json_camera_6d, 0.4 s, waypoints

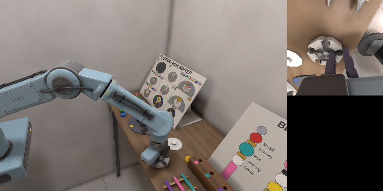R 53 259 686, -4 86 51, -66 36 -66, 17. Base. Camera 596, 3 -86 -51
{"arm": {"position": [0.053, 0.259, 0.686], "rotation": [0.754, 0.356, -0.552, -0.656, 0.362, -0.662], "gripper": 0.017}, "base": [0.000, 0.000, 0.000]}

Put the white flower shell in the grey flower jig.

{"arm": {"position": [0.047, 0.202, 0.707], "rotation": [0.850, 0.292, -0.439, -0.526, 0.416, -0.742], "gripper": 0.012}, "base": [0.000, 0.000, 0.000]}
